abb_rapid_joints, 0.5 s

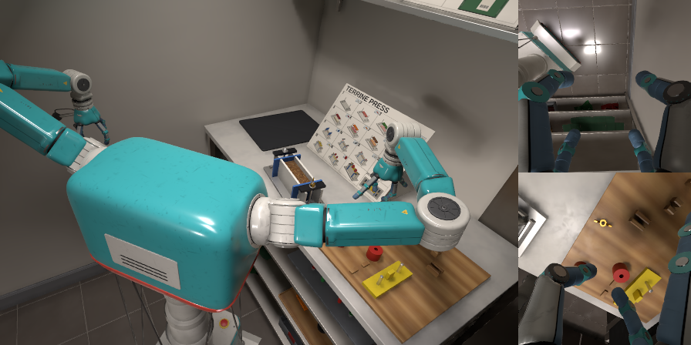R joints 55 98 -42 104 -77 96 -18, 387 -493 198, 0 -1 -100, -75 -66 1, 28, tips 0 -21 123, 95 0 110, 0 20 123, -93 0 111. L joints 40 135 -50 127 -59 68 103, 250 504 189, 0 0 -100, -7 100 0, 89, tips 0 51 123, 51 0 123, 0 -51 123, -51 0 123. Torso joints 435. Base. Camera -441 -366 831, 74 25 -62, 36 -93 6
T_ROB_R: MoveAbsJ [54.5,97.9,-42.2,103.8,-77.1,96.1,-18.2], vmax, fine, tool0;
T_ROB_R: g_MoveTo 27.6;
T_ROB_R: Set_thumb [0.0,-20.7,122.9];
T_ROB_R: Set_index [95.1,0.0,109.6];
T_ROB_R: Set_middle [0.0,20.3,123.0];
T_ROB_R: Set_ring [-92.9,0.0,111.5];
T_ROB_L: MoveAbsJ [40.1,135.1,-49.7,126.8,-58.9,68.0,103.2], vmax, fine, tool0;
T_ROB_L: g_MoveTo 89.3;
T_ROB_L: Set_thumb [0.0,51.4,123.0];
T_ROB_L: Set_index [50.8,0.0,123.3];
T_ROB_L: Set_middle [0.0,-51.3,123.2];
T_ROB_L: Set_ring [-51.2,0.0,123.2];
Set_torso [435.5];
Set_base [0.0,0.0,0.0];

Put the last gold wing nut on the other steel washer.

T_ROB_R: MoveAbsJ [52.1,99.6,-42.9,102.6,-77.2,93.6,-21.5], vmax, fine, tool0;
T_ROB_R: g_MoveTo 27.4;
T_ROB_R: Set_thumb [0.0,-20.5,122.8];
T_ROB_R: Set_index [97.1,0.0,108.6];
T_ROB_R: Set_middle [0.0,19.9,122.6];
T_ROB_R: Set_ring [-96.6,0.0,107.9];
T_ROB_L: g_MoveTo 89.7;
T_ROB_L: Set_thumb [0.0,51.8,122.9];
T_ROB_L: Set_index [51.8,0.0,123.2];
T_ROB_L: Set_middle [0.0,-51.7,123.1];
T_ROB_L: Set_ring [-51.7,0.0,123.1];
